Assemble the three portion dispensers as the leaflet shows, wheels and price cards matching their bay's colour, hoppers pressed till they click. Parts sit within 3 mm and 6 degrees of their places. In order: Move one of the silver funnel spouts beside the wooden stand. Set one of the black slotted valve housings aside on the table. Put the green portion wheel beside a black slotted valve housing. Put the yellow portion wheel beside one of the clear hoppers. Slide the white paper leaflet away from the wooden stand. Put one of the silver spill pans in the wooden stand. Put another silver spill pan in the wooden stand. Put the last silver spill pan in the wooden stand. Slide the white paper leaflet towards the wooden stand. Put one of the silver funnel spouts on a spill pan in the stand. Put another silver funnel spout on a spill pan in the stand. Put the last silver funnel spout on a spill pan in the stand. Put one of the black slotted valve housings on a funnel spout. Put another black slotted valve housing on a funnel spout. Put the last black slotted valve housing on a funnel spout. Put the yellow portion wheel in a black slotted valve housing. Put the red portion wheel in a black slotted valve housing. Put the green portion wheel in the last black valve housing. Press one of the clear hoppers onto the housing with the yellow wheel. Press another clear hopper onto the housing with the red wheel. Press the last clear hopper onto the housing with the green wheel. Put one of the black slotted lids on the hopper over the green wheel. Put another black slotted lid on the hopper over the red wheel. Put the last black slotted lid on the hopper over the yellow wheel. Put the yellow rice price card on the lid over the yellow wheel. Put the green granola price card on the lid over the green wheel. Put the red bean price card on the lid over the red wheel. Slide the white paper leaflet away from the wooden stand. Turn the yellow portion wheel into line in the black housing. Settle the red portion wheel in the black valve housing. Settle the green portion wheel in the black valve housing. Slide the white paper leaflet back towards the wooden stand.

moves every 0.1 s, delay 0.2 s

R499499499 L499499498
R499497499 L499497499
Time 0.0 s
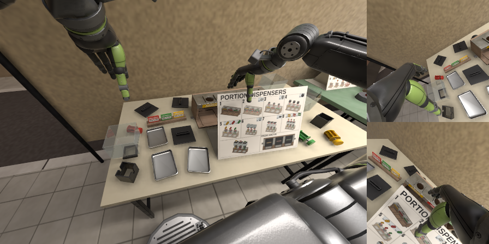C545 R557568363500600499463501593096t515488623i521606624m504606625r487607622l472604602e618530286 L462537322500600499538499407096t515512623i521394624m504394625r487393622l472396602e405506262 E479545

R500491499e500494500 L499492499e501493501
R500485499e501487500 L500485498e501485501
R499479499e501481500 L500479498e501479500
R499475498e500478500 L499476499e501478500
R499471498e499476499 L499473499e502477500
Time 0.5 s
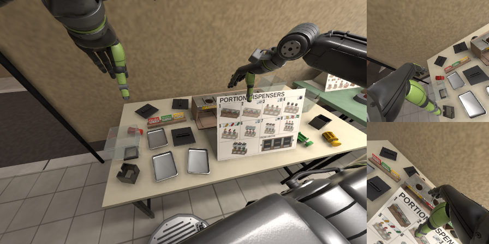C545 R557567363500600499463501593096t515488623i521606624m504606625r487607622l472604602e618531286 L462537322500600499538499407096t515512623i521394624m504394625r487393622l472396602e405507262 E479545

R499474499e499477500 L499474498e502478500
R499480499e500481500 L499479498e501480500
R500481499e501483500 L500481499e501481501
R500480499e501482500 L500480499e501480501
R499479498e501481500 L499479498e500480501
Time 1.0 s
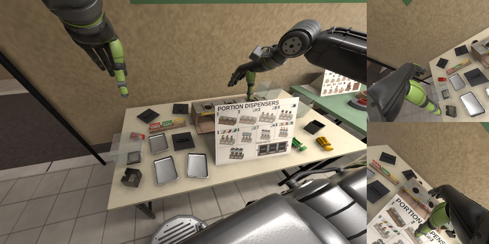C545 R557566363500600499463501593096t515488623i521606624m504606625r487607622l472604602e618530285 L462536322500600499537499407096t515512623i521394624m504394625r487393622l472396602e406506261 E479545

R499478498e500480500 L499479498e500480500
R499479498e500481500 L499480498e501480500
R499479499e500481500 L499480498e501480501
R499479499e500481500 L500479498e501480501
R500480499e501482500 L500481499e500481501
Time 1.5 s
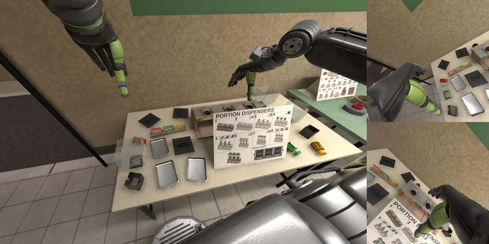C545 R557566363500600499463501593096t515488623i521606624m504606625r487607622l472604602e618530285 L462536322500600499537499407096t515512623i521394624m504394625r487393622l472396602e406506261 E479545

R500485498e502485500 L499486499e499482501
R499492498 L499492498e499489501
hold
L499499498
hold
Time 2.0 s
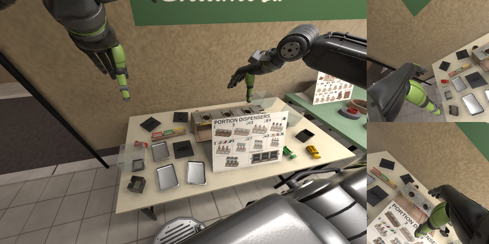C545 R557568363500600499463501593096t515488623i521606624m504606625r487607622l472604602e618531285 L462538322500600499537499407096t515512623i521394624m504394625r487393622l472396602e405506261 E479545

hold
hold
B500499500
B499496501
B498492501
B496488502
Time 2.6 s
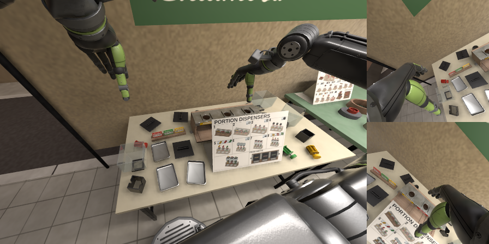C545 R557568363500600499463501593096t515488623i521606624m504606625r487607622l472604602e619530285 L462537322500600499538499407096t515512623i521394624m504394625r487393622l472396602e405506261 E479545

B495483502
B494479503
B493476504
B492473504
B491468504
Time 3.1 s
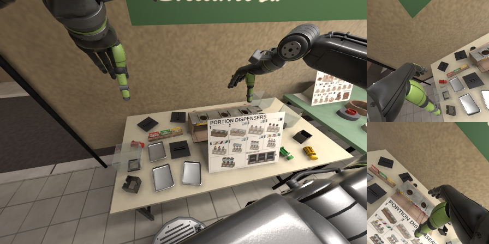C545 R558567363500600499463501593096t515488623i521606624m504606625r487607622l472604602e619531285 L462537322500600499537499407096t515512623i521394624m504394625r487393622l472396602e406506262 E479545

B490465505
B490462506
B489459506
B487455507
B486453507
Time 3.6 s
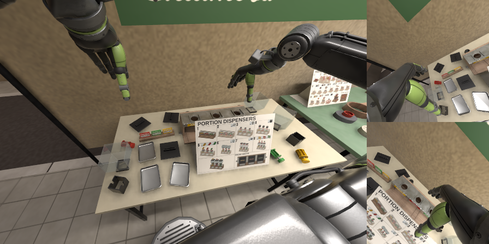C545 R558568363500600499463501593096t515488623i521606624m504606625r487607622l472604602e619531285 L462537322500600499537499407096t515512623i521394624m504394625r487393622l472396602e406506262 E479545

B486450507
B486448507
B485446508
B484444509
B484443509
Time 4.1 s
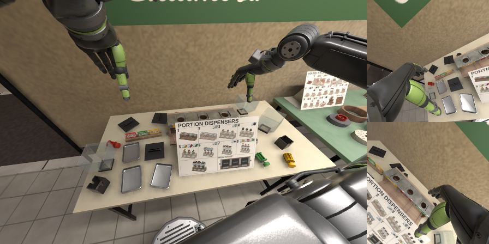C545 R558568363500600499463501593096t515488623i521606624m504606625r487607622l472604602e619531286 L462537322500600499537499407096t515512623i521394624m504394625r487393622l472396602e406506262 E479545

B484441508
B484440508
B483439509
B483439509
R499498498 B483438509
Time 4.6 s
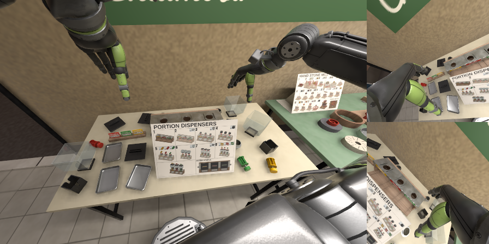C545 R557568363500600499463501593096t515488623i521606624m504606625r487607622l472604602e619530285 L462537322500600499537499407096t515512623i521394624m504394625r487393622l472396602e406506262 E479545

B483438509
B483438510
B483440509
B483441509
B483441509
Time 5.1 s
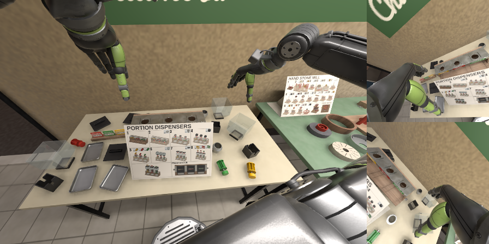C545 R557567363500600499463501593096t515488623i521606624m504606625r487607622l472604602e619530285 L462537322500600499537499407096t515512623i521394624m504394625r487393622l472396602e405506261 E479545

B484442509
B485444508
B485446507
B485448507
B486450507
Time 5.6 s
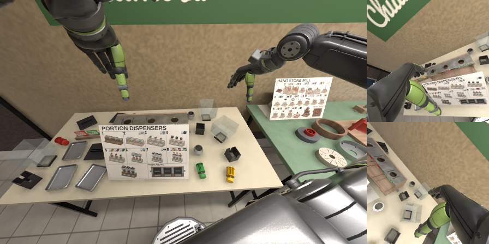C545 R557568363500600499463501593096t515488623i521606624m504606625r487607622l472604602e621530286 L462537322500600499537499407096t515512623i521394624m504394625r487393622l472396602e408506261 E479545

B487453507
B488457507
B489459506
B489462506
B490465505
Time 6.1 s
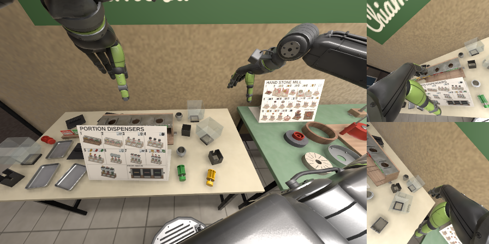C545 R557568362500600499463501593096t515488623i521606624m504606625r487607622l472604602e617530285 L462537322500600499537499407096t515512623i521394624m504394625r487393622l472396602e404506261 E479545

B491469504
B492473504
B493477504
B495480503
B496484502
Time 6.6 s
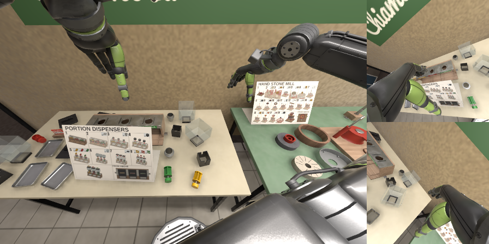C545 R557568362500600499463501593096t515488623i521606624m504606625r487607622l472604602e617530285 L461537322500600499538499407096t515512623i521394624m504394625r487393622l472396602e404506261 E479545

B497488502
B498492501
hold
hold
hold
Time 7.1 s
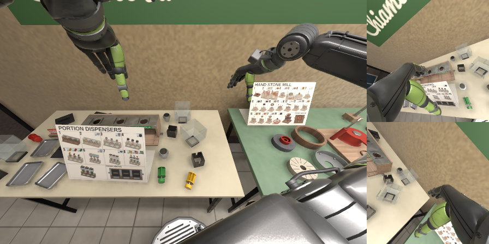C545 R557568362500600499463501593096t515488623i521606624m504606625r487607622l472604602e618530285 L461537322500600499538499407096t515512623i521394624m504394625r487393622l472396602e404506261 E479545

hold
hold
hold
hold
Lr500504501
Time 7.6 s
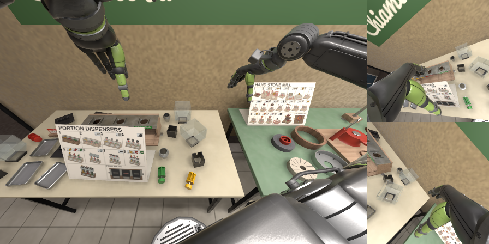C545 R557567362500600499463501593096t515488623i521606624m504606625r487607622l472604602e619530285 L462537322500600499538499407096t515512623i521394624m504394625r487393622l472396602e406506261 E479545

Li501500500m501500500r500524499l501512505
Li502500500m502500500r501558481l504543504
Li502500500r502560455l507563481
Lr503538450l506550456
Lr501510465l503522459
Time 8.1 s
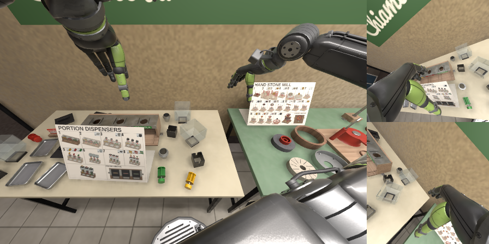C545 R557568362500600499463501593096t515488623i521606624m504606625r487607622l472604602e618530285 L462537322500600499538499407096t515512623i522395624m505394625r487423620l473412608e405506261 E479545

Lr501500486l500502478
Lr500500495l500498493
Ll501499496
Rr500497501 Ll501500496
Ri501500500m501500500r500476499l501488505 Lr500500499l500500498
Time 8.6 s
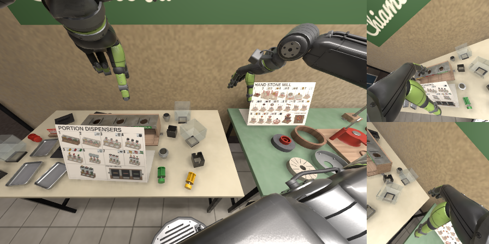C545 R557568362500600499463501593096t515488623i521606624m504606625r487607622l472604602e618530285 L462537322500600499538499407096t515512623i523394624m506394625r490460568l478461564e405506261 E479545

Ri502500500m502500500r501442481l504457504
Ri502500500r502440455l507437480
Rr503462450l506450456
Rl503478458
Rr501499489l500498476
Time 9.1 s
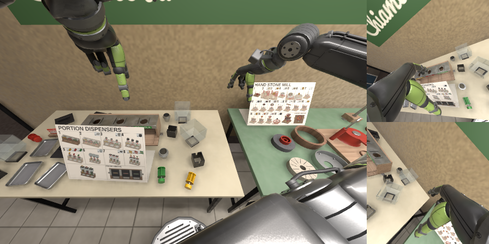C545 R557568362500600499463501593096t515488623i523605624m506606625r488550603l476560605e618530285 L462537322500600499538499407096t515512623i523394624m506394625r490460566l478461560e405506261 E479545

Rr500500498l500501494
Rr500501496l500501496 L500500500t500492501i501511501m500508500
L502504507500501500500t500488501i501515501m500512500
Rr500500498 L506510516500502500500t500487501i500513500m500512500
Rr500500499 L511516527500504500500t500488500i500511500m500512500
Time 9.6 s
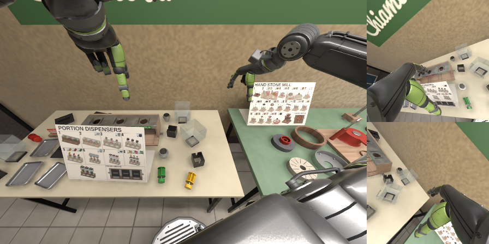C545 R557568362500600499463501593096t515488623i523606624m506606625r490540570l478539562e618530285 L462537322500600499538499407096t515511624i523397625m506396625r490460566l478461560e405506262 E479545

L514521534501505500500t500493500i500505500m500511500
L515527537501505500500t500494500i500505500m500505500
L513532533501506500500t500498500i500501500
L508541520501506500500t500485500i499507500m500505499r500499499l501500498e504521515
L503549508501506499500t500497500i500502500m500502500r500499500l501500499e495523510
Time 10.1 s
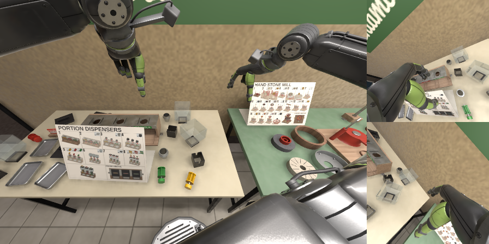C545 R557568363500600499463501593096t515488623i523606624m506606625r490540567l478539560e618530285 L468548338500600499531499405065t515494624i524414625m506414625r490460566l478461560e412512271 E479545

L500552500501506499500t501484499i500508500m500509499r500500498l500500498e490526508
L499552498501506499500t500505500i500497500m500499501r500500501l500500501e491526507
L499553498500505500500i500497500
L500553498500505500500r500500501
L500551498500506500500
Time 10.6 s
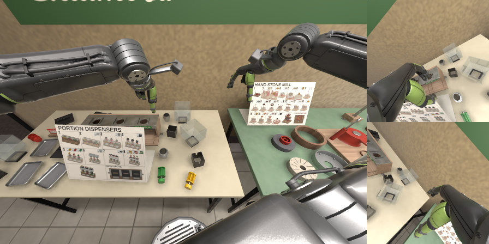C545 R557567362500600499463501593096t515488623i523606624m506606625r490540567l478539560e619530285 L471577344500600499519499402050t515484624i523419625m506418625r490460565l479461559e409528278 E479545

L499552497500506500500e496527505
L499552497501505500500e499525505
L499552498501505500500
L500551498500506500500
L499552498500505500500
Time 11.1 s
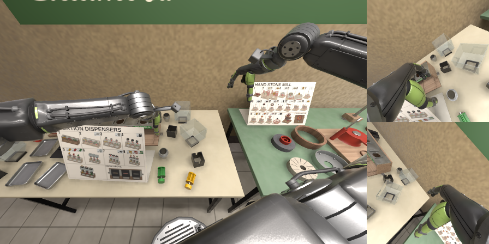C545 R557567362500600499463501593096t515488623i523606624m506606625r490540567l478539560e618530285 L470604344500600499509499400059t515490625i524416625m506416626r490460566l479461560e407540280 E479545

L499549498501503500500e503529502
L499546498500502500500e505527502
L500535499e506522502
L500526498500501500500e503518500
L500514498e502509500
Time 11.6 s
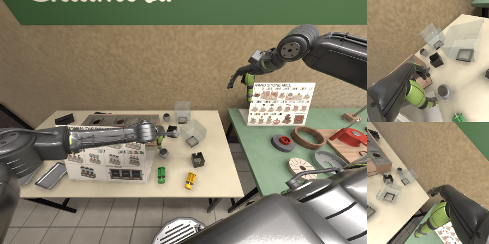C545 R557568362500600499463501593096t515488623i523606624m506606625r490540567l478539560e619531285 L471632344500600499501499400059t515490625i524416625m506416626r490460566l479461560e408557281 E479545

L498507498
L499502499
hold
L500499499
hold
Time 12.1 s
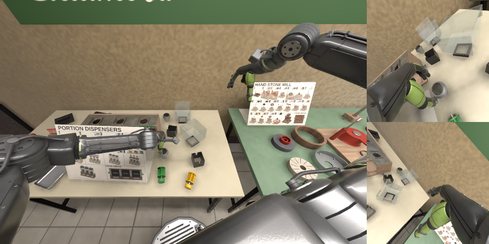C545 R557567362500600499463501593096t515488623i523606624m506606625r490540567l478539560e618530285 L470640344500600499501499400059t515490625i524416625m506416626r490460566l479461560e409562282 E479545

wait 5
L499498498
hold
L499498498
hold
hold
L500505499501500499500
L500512499
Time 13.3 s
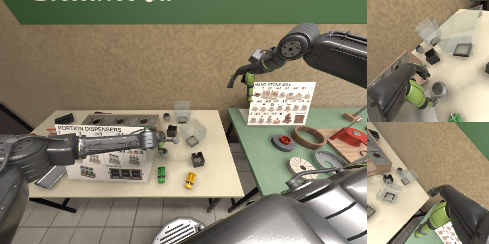C545 R557567362500600499463501593096t515488623i523606624m506606625r490540567l478539560e618530285 L470640343500600499501499400059t515490625i524416625m506416626r490460566l479461560e409562282 E479545

L499518499
L499520499
L499518499
L500514498t500494500i500505500m500505500
L500510498
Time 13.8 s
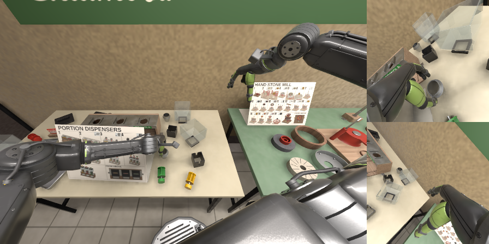C545 R557567362500600499463501593096t515488623i523606624m506606625r490540567l478539560e618530285 L470649344500600500501500400059t515490625i524416625m506416626r490460566l479461560e410569281 E479545

L499505499t500494500i500505500m500505500
L499502499t500496500i500505500m500506500
Lt500496500i500505500m500506500
Lt500496500i500505500m500506500
Lt500501500i501500500m501506500
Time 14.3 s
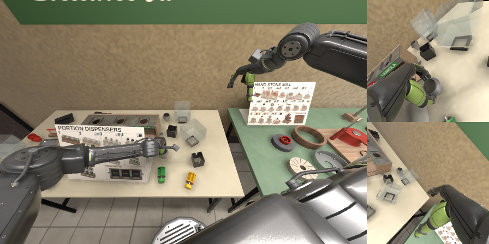C545 R557567362500600499463501593096t515488623i523606624m506606625r490540567l478539560e618530285 L470652343500600500501500400044t515483625i524424625m506424626r490460566l479461560e411571281 E479545

Lt500496499i500502500m500503499
Lt501488498i499505499m500505498r500500498l500500498
Lt501479496i499509498m500507497r500500497l501500497
Lt501479496i499509498m500509497
Lt501479496i499510498m500511497r500500497l501499497
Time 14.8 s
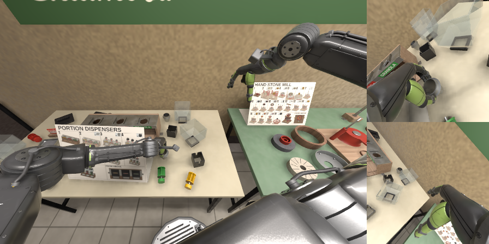C545 R557567362500600499463501593096t515488623i523606624m506606625r490540567l478539560e618530285 L470652343500600500501500400041t515482624i524426625m506427626r490460565l479461559e411571281 E479545

Lr500500497
L500497499l500500498
L500490499i499510498r500500497l500500498e500491502
L502481500500499499500e500487503
L512477504500495500500r500499497l500499498e511489508
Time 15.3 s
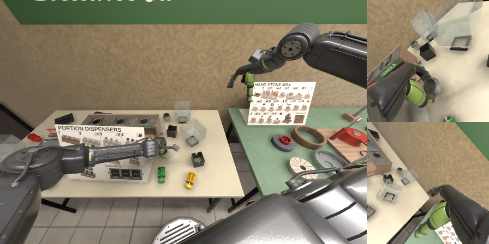C545 R557567362500600499463501593096t515488623i523606624m506606625r490540567l478539560e618530285 L471652343501600500501500400040t515481624i524426625m506427625r490460561l479460555e411571281 E479545

L522478509500491500500e524493513
L517484523500487500500r500499498l500499498e530498513
L504492537500484501500
L494499542500484500500e532517507
L489503539501486500500r499499499l500499499e529527502
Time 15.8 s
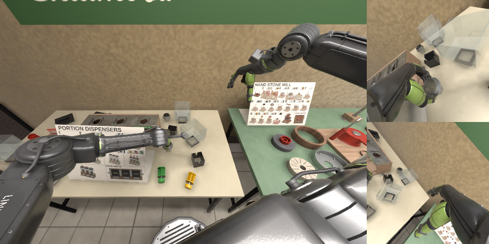C545 R557568362500600499463501593096t515488623i523606624m506606625r490540567l478539560e618530285 L477643352501600500517499401040t515481624i524426625m506427625r490459557l478459552e418567285 E479545

L490510524500490500500e524528498
L494515510500495501500e518524496
L497514503e511517496
L499509500e506511496
L500503499501500500500
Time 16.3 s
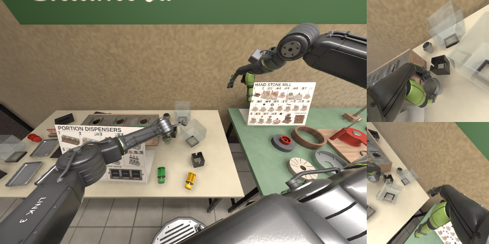C545 R557567362500600499463501593096t515488623i523606624m506606625r490540567l478539560e618530285 L474648366500600498535498406040t515481624i524426625m506427625r490458556l478458551e432578286 E479545

hold
hold
L499499498
hold
L499501499
L499503499e504507498
